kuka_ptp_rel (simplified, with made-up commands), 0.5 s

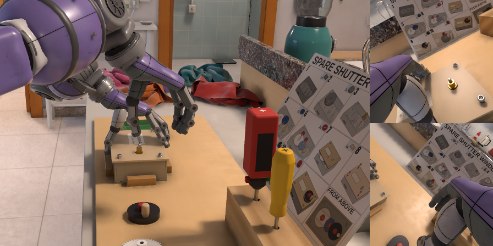R joints 125 63 -82 121 -109 72 -134, 516 -186 181, 0 0 -100, 96 27 0, 61, tips 15 9 124, 21 84 125, 4 85 125, -12 85 122. L joints 79 30 -60 124 20 -91 72, 504 17 59, 13 -17 -98, -99 0 -13, 96, tips 15 21 118, 21 -108 123, 5 -106 126, -12 -108 121. Torso joints 354. Base. Camera 414 -905 445, 19 92 -33, 98 -19 3

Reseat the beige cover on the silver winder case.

R: PTP_REL {A1 0.01, A2 -0.08, A3 -0.01, A4 -0.05, A5 -0.02, A6 0.03, A7 0.02}
L: PTP_REL {A1 -0.05, A2 0.60, A3 0.42, A4 -0.34, A5 0.45, A6 0.78, A7 -0.46}
L: SET_ring({ring_x 0.4, ring_y 3.0, ring_z 0.6})
